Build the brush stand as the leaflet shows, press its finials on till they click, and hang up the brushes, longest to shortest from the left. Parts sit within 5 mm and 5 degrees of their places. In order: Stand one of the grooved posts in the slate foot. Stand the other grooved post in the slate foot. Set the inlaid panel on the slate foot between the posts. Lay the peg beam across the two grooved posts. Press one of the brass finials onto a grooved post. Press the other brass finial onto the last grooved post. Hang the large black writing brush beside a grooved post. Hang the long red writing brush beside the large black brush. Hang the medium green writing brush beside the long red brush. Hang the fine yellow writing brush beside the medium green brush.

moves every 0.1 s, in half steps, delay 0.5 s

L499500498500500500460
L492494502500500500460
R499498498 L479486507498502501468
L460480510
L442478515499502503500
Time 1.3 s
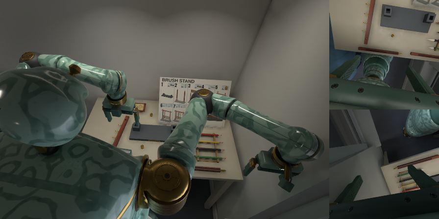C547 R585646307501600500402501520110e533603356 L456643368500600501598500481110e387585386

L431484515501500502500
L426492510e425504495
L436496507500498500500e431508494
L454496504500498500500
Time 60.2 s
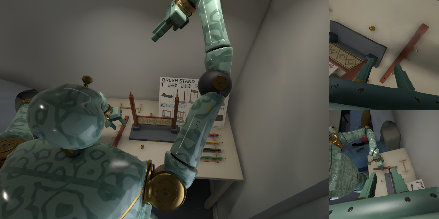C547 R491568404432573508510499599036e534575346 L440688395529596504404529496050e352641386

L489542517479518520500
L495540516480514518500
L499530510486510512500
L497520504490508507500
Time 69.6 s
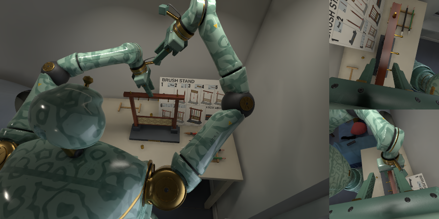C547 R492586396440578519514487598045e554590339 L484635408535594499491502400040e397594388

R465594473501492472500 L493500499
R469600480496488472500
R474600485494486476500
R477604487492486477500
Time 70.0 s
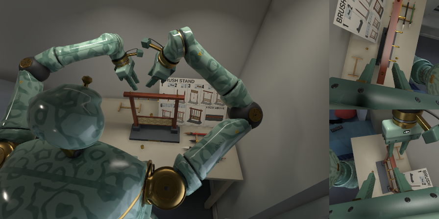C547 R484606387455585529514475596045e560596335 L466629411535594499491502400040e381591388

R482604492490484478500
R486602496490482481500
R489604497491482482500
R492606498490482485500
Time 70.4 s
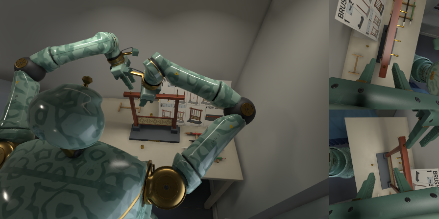C547 R477627381472592528503471596045e556597341 L463628412535594498490502400040e378591388

R493604499490482485500
R496604500491482487500
R496604500489482488500
R498606501490484490500
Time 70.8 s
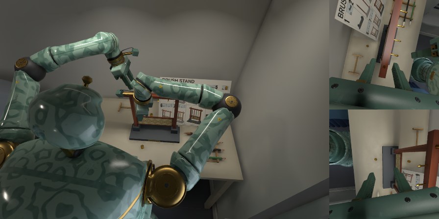C547 R472649380485597519487479597045e550602350 L463629412535594498490502400040e378591388

R498602501491484491500
R500596500494488492500
R500582500497494495500
R498564501
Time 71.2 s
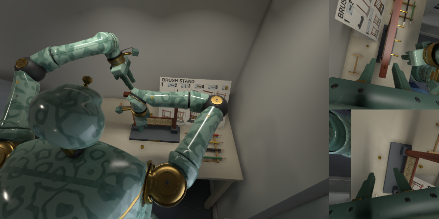C547 R471673380494599510472489595045e544611357 L463629412535594498490502400040e378591388

R500546500
R500522500501500502500
R499506498
hold
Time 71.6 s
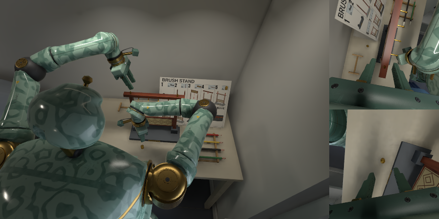C547 R471695380501600501461499592045e538622361 L463629412535594498490502400040e378591388

hold
R501516497
R503536496
R502548495
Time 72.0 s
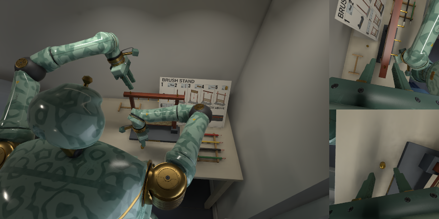C547 R471706380501600501460500591045e536628362 L463629412535594498490502400040e378591388

R500548496
R501538497
R499524498
R500512500500500500500
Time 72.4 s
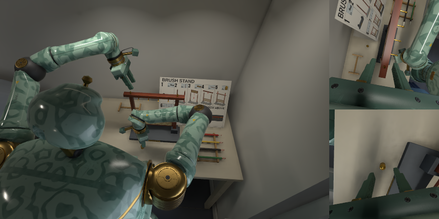C547 R471709380501600501460499591045e536629362 L463629412535594498490502400040e378591388

hold
hold
R499498498500500500460
R499498498500500500460
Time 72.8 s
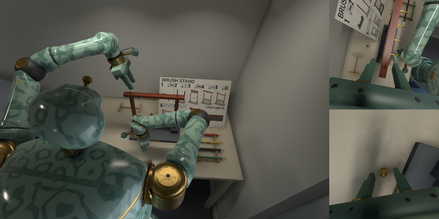C547 R471718379501600501459500591045e535635362 L463629412535594498490502400040e378591388

R499498498500500500460
hold
hold
hold
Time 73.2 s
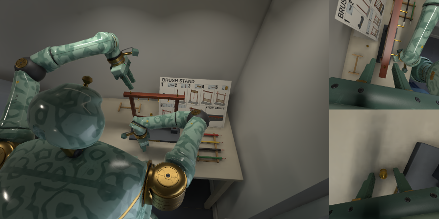C547 R471719379501600501459500591045e535636362 L463629412535594498490502400040e378591388

R500480500
R500456500
R499426498 L499498498
R497404495499502503500
R498392492498504505500
R500390487495504507500
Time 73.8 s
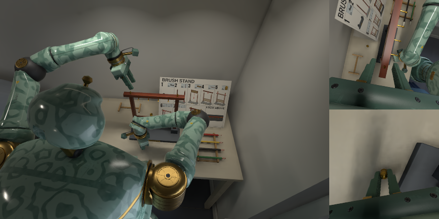C547 R471719379501600501459500591017e535636362 L463629412535594498490502400040e378591388

R501390486493504508500
R502390487493504508500
R505390488494506510500
R509390488494506510500
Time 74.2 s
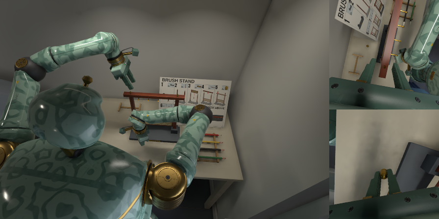C547 R471704379500600501460499592017e537627362 L463628412535594498490502400040e378591388

R518394491495504507500
R523392492495504507500
R530396497495504507500
R540400503496504505500
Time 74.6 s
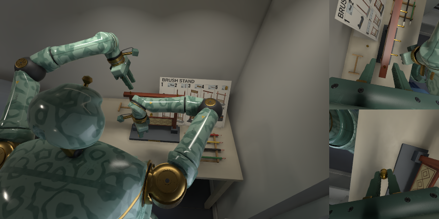C547 R471681377494600498463500593017e543615358 L463629412535594498490502400040e378591388

R553406510497502504500
R563416516
R576430527501498497500
R586444538502496492500
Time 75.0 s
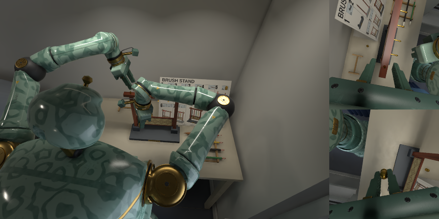C547 R474658375487599495467500594017e549604351 L463629412535594498490502400040e378591388

R592460548505494488500
R594472556508492485500
R591482564507490480500
R584488573509490479500
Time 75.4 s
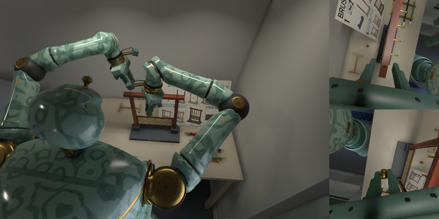C547 R485638377484598494468501595017e555596342 L463628412535594498490502400040e378591388

R560494574508494485500
R535504570
R516520546
R504532520
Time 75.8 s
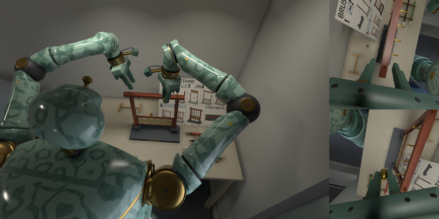C547 R504628386491599496464500593017e557590336 L463629412535594498490502400040e378591388

R500522504
R499508498
hold
hold
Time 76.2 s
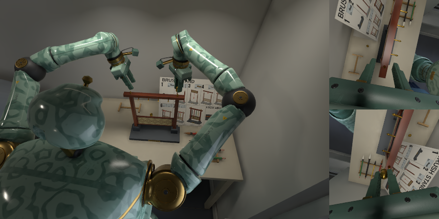C547 R518627401501600500460501592017e552586340 L463628412535594498490502400040e378591388

R500510500
R502520499
R502518499
R502510499
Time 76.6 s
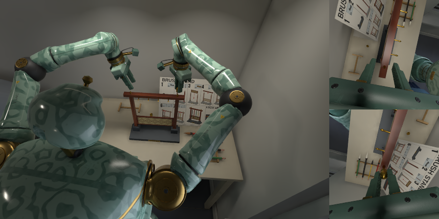C547 R518632404501600500460500592017e552589341 L463628412535594498490502400040e378591388

R499510498
R499512498
R499512498
R499514498503498501500
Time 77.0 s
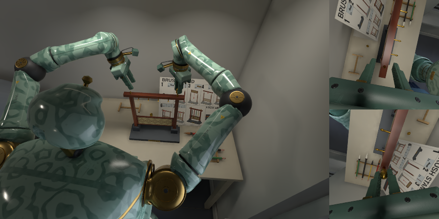C547 R518634404501600500460500592017e552590341 L463628412535594498490502400040e378591388

R499514498
R499512498500500500500
R500510500
R500514500
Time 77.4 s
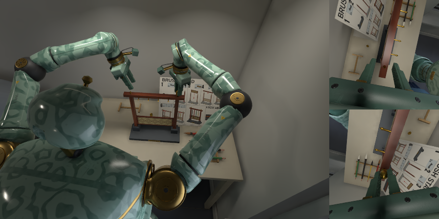C547 R518637404501600500460500592017e553591342 L463628412535594498490502400040e378591388

R502516499
R502514499
R500506500
R500500500
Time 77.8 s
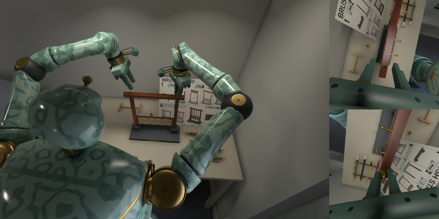C547 R518639404501600501459499591017e554593341 L463628412535594498490502400040e378591388

R500494500
R500490500
R499488498
hold
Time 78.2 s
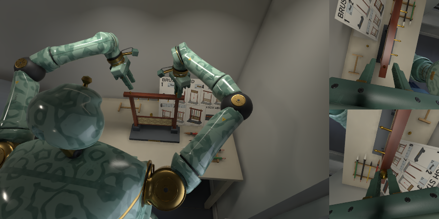C547 R518640404501600501460499591017e554593341 L463628412535594498490502400040e378591388

hold
hold
R499504498 L498498517500500500505
R499508498 L497494540
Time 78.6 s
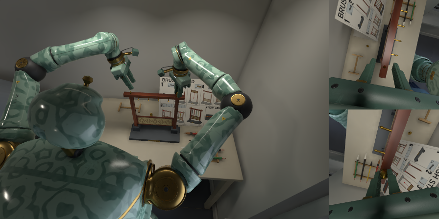C547 R518639404501600501459500591017e554593342 L463629412535594498490502400040e378591388

L498488569
R500500500500500500519 L500486589502500499500
L506498599512500496500
R501494497 L510518599521498489500e532524508
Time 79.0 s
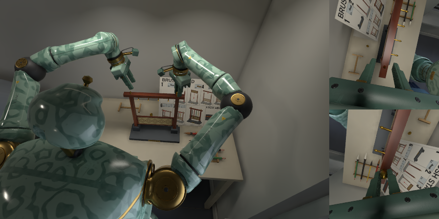C547 R518639404501600501459500591017e554592341 L463628412535594498490502400042e378591388

R499470498 L514538597527494483500
R499444498500502500500 L516550589528494480500
R505436497497510499500 L519562578525492480500
R515442494496520500487 L523574567523490479500
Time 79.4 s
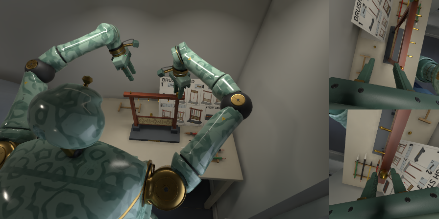C547 R518640404501600501460500591036e554593342 L463626428535594499490502401045e385593389

R522460495495530498500 L524584553518490479500
R525476496495536498500 L523588538512488480500
R526486497492536498500 L524592523507488483500e498556505
R528492496492536498500 L526594511500486484500e503552501
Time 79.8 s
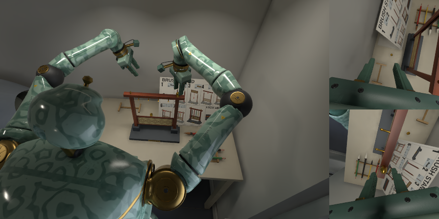C547 R518632404501600501461500592036e553590341 L466635448545588516495520402045e389601391

R529498498494538497500 L525596496494484485500
R529502498494538497500 L524598485491484487500
R527504499493536495500 L522596473489482488500
R526506497493536495500 L520590462485480490500
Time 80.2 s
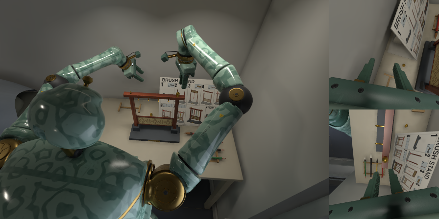C547 R523624403501600496483504598023e550585340 L471654459555579528506530405045e388615394

R526510497493536495500 L517588452482480492500e503532496
R528514496494536494500 L519584447478480493500e504526495
R528516496494536494500 L516574446479482495500e507522496
R526516497493536495500 L511564449480484497500
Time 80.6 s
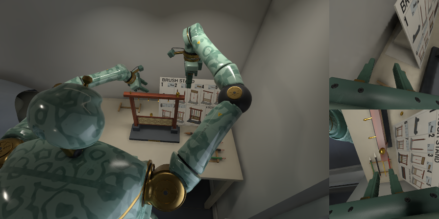C547 R530624403501600490511509599023e549584340 L476675458559574531519524405045e389626394

R524516498494538492500 L507550458487490498500
R523520497494536492500 L504538473
R523520497494536492500 L502520487
R523522497494536492500
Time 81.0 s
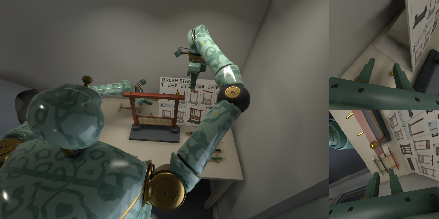C547 R536627403502599485538513592023e549585341 L480694448559575529535509407045e390634393

R521524498494536492500 L499498498500500500500
R520526496494536492500
R522526495494536489500
R521528493494536489500
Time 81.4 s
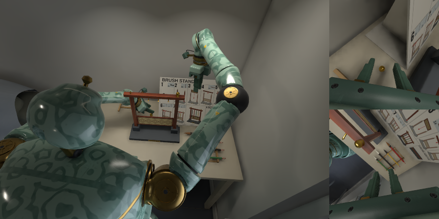C547 R541631402502598479562515577023e549587343 L482704441558576527541501409045e391638392

R520528494494536489500
R520530494493536490500
R520532494493534490500
R518532495493534488500
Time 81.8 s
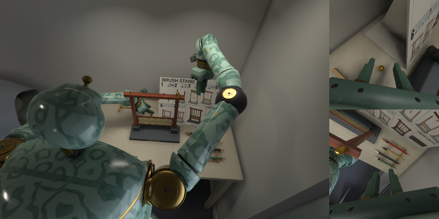C547 R546636402501597474582514556023e550590344 L482705441558576527541501409045e391639392

R517532493493536488500
R516534491493536488500
R518536491493534488500
R518536491493534488500
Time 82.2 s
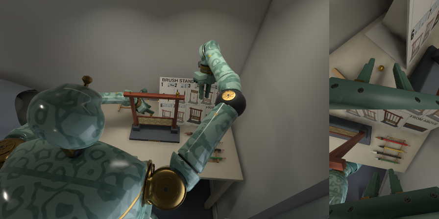C547 R550643401501595469595510531023e551594345 L482705441558576527541501409045e391639392

R518534491493534488500
R518536491494534485500
R517538489494534485500
R517540489492534486500
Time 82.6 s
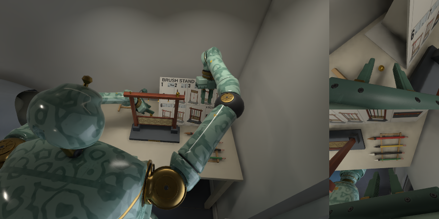C547 R554651399500593464600501504023e552598347 L482705441558576527541501409045e391639392

R517540489492534486500e505536504
R514538488494534485500
R515540485493534483500
R516542487493532483500
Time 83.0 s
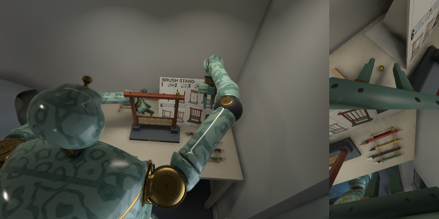C547 R558659397500591459597491479023e553603348 L482705441558576527541501409045e391639392

R514542488491532484500
R515542485491532484500
R514544483493532483500
R516544483492532481500
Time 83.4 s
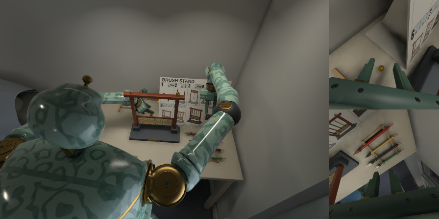C547 R561668395498589455587479455023e554610348 L482705441558576527541501409045e391639392

R516544483492532481500
R513544482492532481500
R514544479492532481500
R514546479492530481500
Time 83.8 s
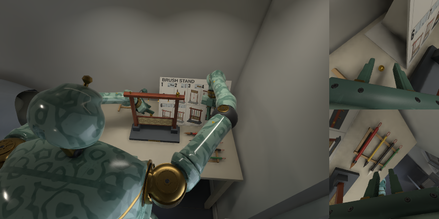C547 R565677392497586450570466437023e554617350 L482705441558576527541501409045e391639392

R513548477492530481500
R513546477491530480500
R512544475493530479500
R511544474493530479500
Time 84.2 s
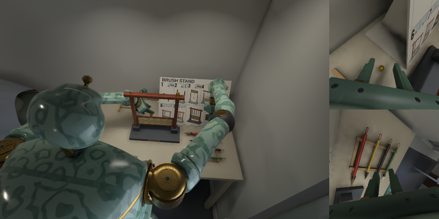C547 R568687388496584445548453425023e553624350 L482705441558576527541501409045e391639392

R508542473492528481500
R505538475493524483500
R502528478495518487500
R500518484497514490500
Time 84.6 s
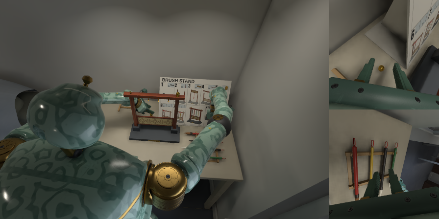C547 R571697383495581441522443421023e552631350 L482705441558576527541501409045e391639392

R500508491497508495500
hold
hold
hold
